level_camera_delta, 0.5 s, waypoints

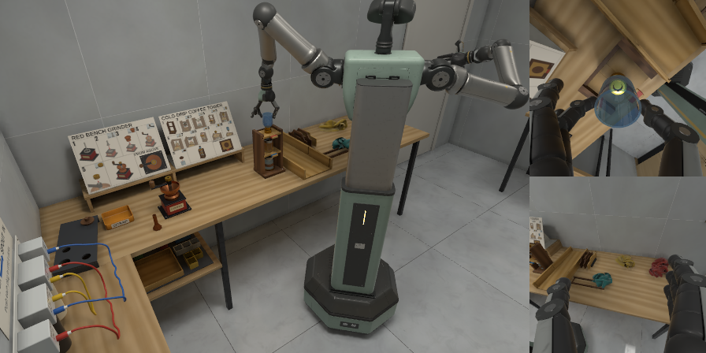R 909 429 1809, -67 34 66, 68 -6 73, 126, tips 0 -75 145, 23 74 147, 0 74 147, -23 74 147. L -4 645 1699, 1 100 2, 95 0 -31, 52, tips 0 36 145, 23 -78 145, 0 -34 147, -23 -81 144. Base. Camera 997, -2 52 85, 100 3 0

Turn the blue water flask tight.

R500500500500500500500i500500500m500500500r500500500 L500501500500435498507t500505500i500498500m500496500r500500500 B500500500
